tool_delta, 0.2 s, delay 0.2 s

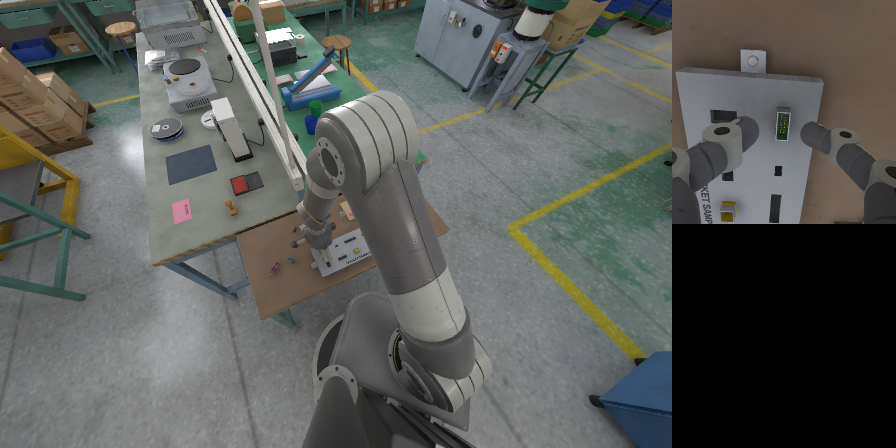R -61 825 362, 0 100 0, -45 0 89, 33, tips 0 -33 174, 30 121 160, 0 24 175, -30 119 162. Base. Head 20 60. Camera 884, 0 87 50, 100 0 0

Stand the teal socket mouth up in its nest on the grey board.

R582520493500500469508t500499502i500503497m500508503r500507494 B500500500
